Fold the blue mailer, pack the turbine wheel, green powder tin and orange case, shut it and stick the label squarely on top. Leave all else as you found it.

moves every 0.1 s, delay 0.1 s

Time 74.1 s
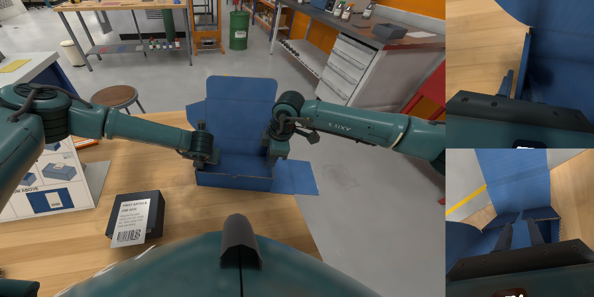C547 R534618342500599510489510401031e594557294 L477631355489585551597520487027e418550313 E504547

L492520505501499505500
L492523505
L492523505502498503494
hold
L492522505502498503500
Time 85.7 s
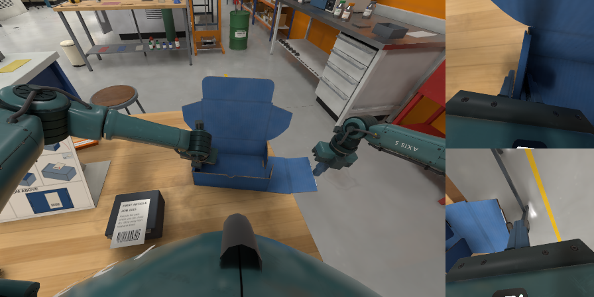C547 R576635341481598502598519489000e614560274 L475633356489587549598519489023e416551312 E504547

hold
R491498503500500505500
R481495504500500510500
R477488503501500515500
R475481503502500518500
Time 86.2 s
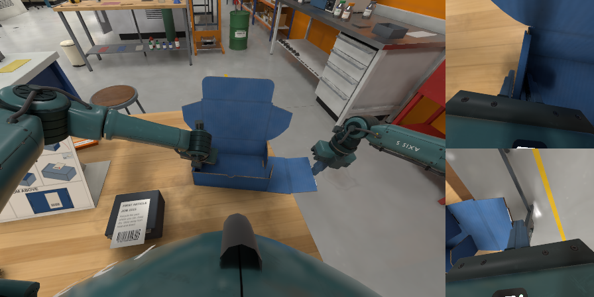C547 R573634342474597502596526489000e614561274 L475633356489587549598519489023e416551312 E504547

R469483504503500520500
R467489505503500519512
R472493505506502515500
R476495505509505511528
R475492505511507507500
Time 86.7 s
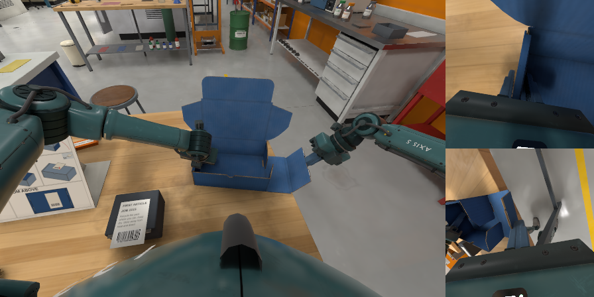C547 R559625343444582512582557492000e616564269 L474633356488587549598519489023e415551312 E504547

R479489506511508502540
R479487506512509498536
R478488507513510496535e504490498
R476490507513510496500
R475493506512509497518
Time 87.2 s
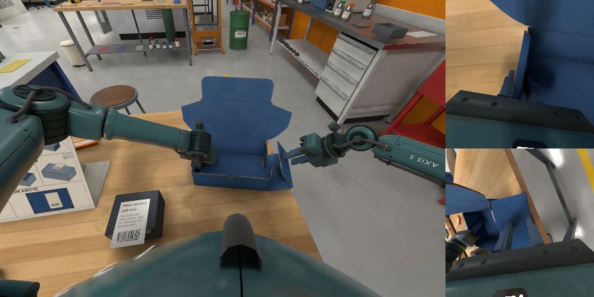C547 R547619346449576539581558491039e619561266 L475633356489587549598519489023e416551312 E504547

R473496506510507497500
R474498506507505495500
R474499505503503492500
R475501505500501489504
R480503505499501485500
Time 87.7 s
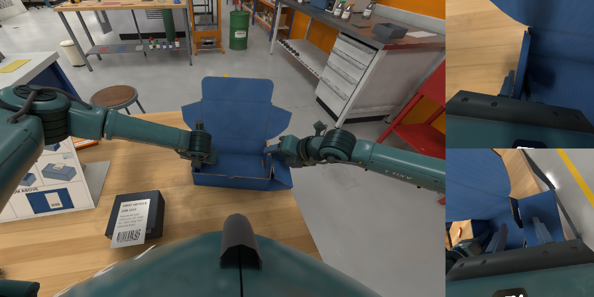C547 R533616347461575554586551491056e612565275 L475633356488586549598519489023e416551312 E504547

R486506504498501482500
R490509503497500481500
R493511502497500481493
R499514502498500483500
R503517501498500485479
